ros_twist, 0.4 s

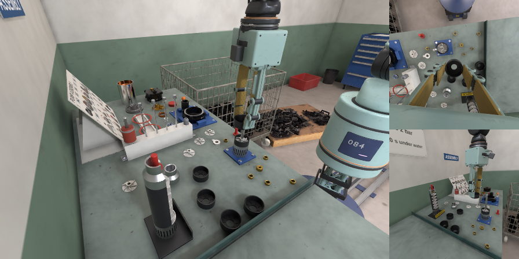R 631 -363 227, 2 0 -100, 57 82 1, 57. Base. Camera 1116 -163 508, -64 -53 -55, -63 78 -1

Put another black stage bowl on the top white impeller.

twist: {linear: {x: -0.130, y: -0.041, z: 0.132}, angular: {x: 0.00, y: 0.00, z: 0.00}}
gripper: {position: 0.052}
cmd_vel: {linear: {x: 0.000, y: 0.000}, angular: {z: 0.000}}
